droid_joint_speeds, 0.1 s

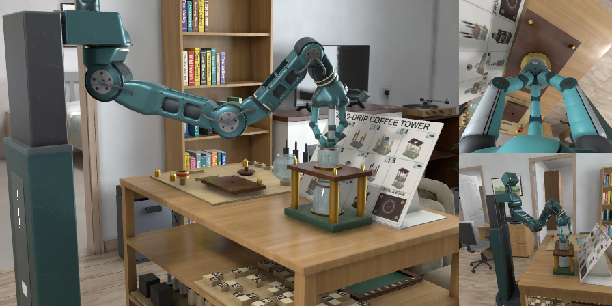R joints 42 67 72 24 -104 156, 539 -363 1040, 0 0 -100, -100 9 0, 8, tips 0 -12 152, 11 6 152, -10 6 152. Torso joints 563. Base. Camera -503 -1444 1273, 55 82 -18, 83 -56 -1

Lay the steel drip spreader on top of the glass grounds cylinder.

[0.00, -0.04, -0.01, -0.01, 0.04, -0.02, 1.00, 0.000, 0.000, 0.000, 0.000, 0.000, 0.000, 0.000, 0.000, 0.000, 0.000, 0.000, 0.000, 0.00]
